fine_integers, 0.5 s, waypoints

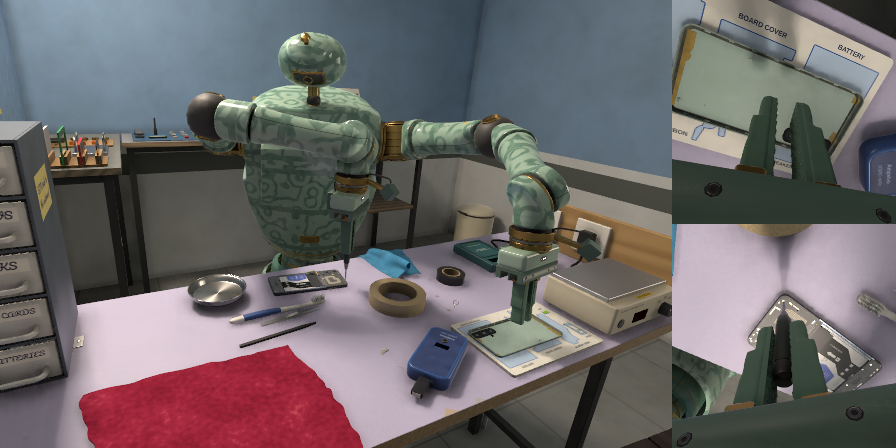R 514 68 91, 1 -1 -100, 91 -42 2, 11. L 711 349 54, 12 2 -99, 53 -85 4, 12. Base. Camera 1282 -34 419, -94 9 -34, 8 100 5
51432,6794,9146,26336,16872,113,1113,71133,34851,5382,30041,8588,1951,1213,0,0,0

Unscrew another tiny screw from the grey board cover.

51422,6828,8901,26333,16877,110,0,71138,34859,5368,30036,8597,1939,1213,-4,-14,0
